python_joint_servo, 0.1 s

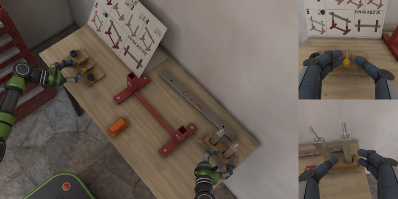R joints 23 15 80 66 -70 33, 718 -339 151, 88 0 -47, 0 -100 0, 42, tips 0 -30 146, 12 29 147, -12 29 147. L joints 42 -8 95 69 -83 12, 526 374 86, 91 3 -41, 0 -100 -7, 27, tips 0 23 145, 12 -21 146, -12 -21 146. Torso joints 675. Base. Camera 297 -332 1270, 30 29 -91, 76 -64 4
right.servo_j([0.406, 0.262, 1.397, 1.145, -1.229, 0.569])
right.gripper.move(0.042)
right.move_thumb(0.000, -0.030, 0.146)
right.move_index(0.012, 0.029, 0.147)
right.move_middle(-0.012, 0.029, 0.147)
left.servo_j([0.735, -0.141, 1.655, 1.210, -1.446, 0.207])
left.gripper.move(0.027)
left.move_thumb(0.000, 0.023, 0.145)
left.move_index(0.012, -0.021, 0.146)
left.move_middle(-0.012, -0.021, 0.146)
torso.move(0.675)
base.move(0.000, 0.000, 0.000)

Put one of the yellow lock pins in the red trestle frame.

right.servo_j([0.404, 0.262, 1.405, 1.142, -1.231, 0.578])
right.move_thumb(0.000, -0.030, 0.145)
right.move_index(0.012, 0.030, 0.147)
left.servo_j([0.734, -0.143, 1.664, 1.209, -1.447, 0.214])
left.move_index(0.012, -0.022, 0.146)
left.move_middle(-0.012, -0.022, 0.146)
torso.move(0.667)
